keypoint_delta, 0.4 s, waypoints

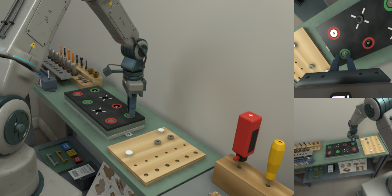R -25 483 946, 0 100 0, -27 0 96, 21. Base. Camera 552, 3 42 91, 100 -6 0

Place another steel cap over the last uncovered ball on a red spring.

R593506377522500495478500505 B500500500
